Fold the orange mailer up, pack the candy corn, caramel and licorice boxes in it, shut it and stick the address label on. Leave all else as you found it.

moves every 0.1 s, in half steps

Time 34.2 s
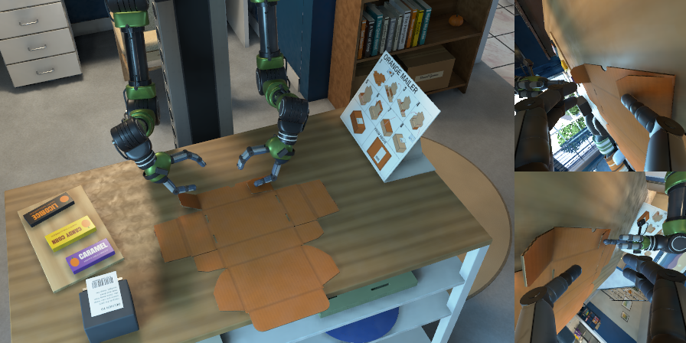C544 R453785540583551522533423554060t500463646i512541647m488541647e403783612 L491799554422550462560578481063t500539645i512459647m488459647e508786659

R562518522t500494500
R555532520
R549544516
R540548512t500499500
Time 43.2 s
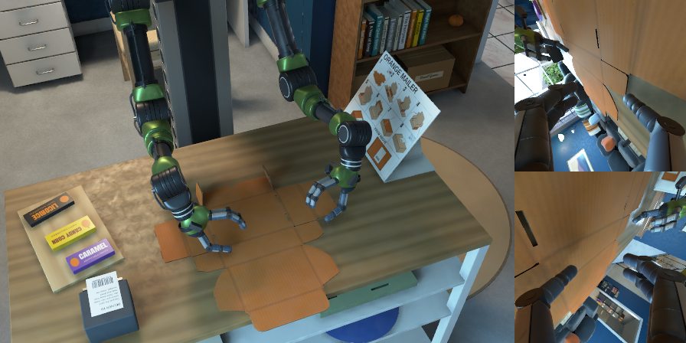C544 R481797493586550495548422540066t500458645i512541647m488541647e417765585 L542797516438550439562578502066t500543646i512459647m488459647e529767628

hold
hold
hold
L500500503
R498498504 L500500503
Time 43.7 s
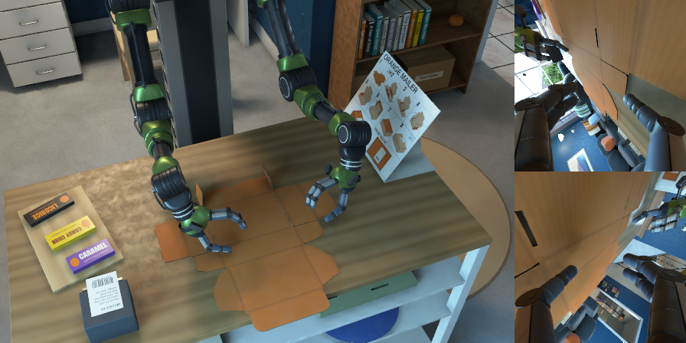C544 R481798492586550495548422540066t500458645i512541647m488541647e417766585 L542798516438550439562578502066t500543646i512459647m488459647e529767628

hold
hold
hold
R500510503 L493510498
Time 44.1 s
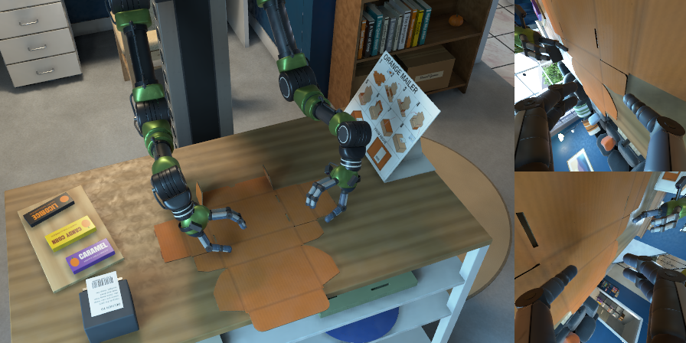C544 R481798493586550495548422540066t500458645i512541647m488541647e417766586 L542798516438550439562578502066t500543646i512459647m488459647e529767628

R500522503 L485520495
R498528504 L481522493
R499526501 L478514493
L479506494
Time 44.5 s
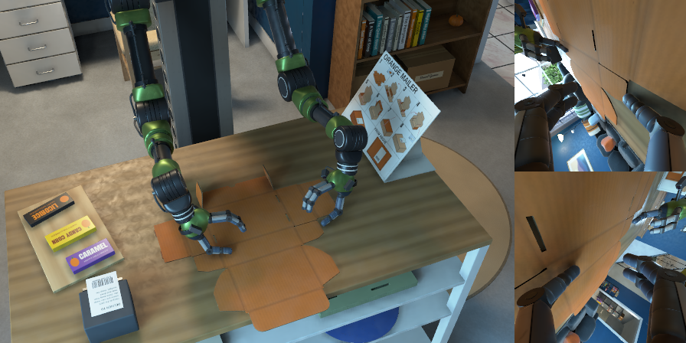C544 R481801492586550494548422541061t500463645i512541647m488541647e417766586 L539801515438550439562578502065t500542645i512459647m488459647e528767627

Rt500495501 L482504495
R502512506503500500500t500493501 L486504496
R502512506t500491501 L489502496
Rt500490501 L490498498
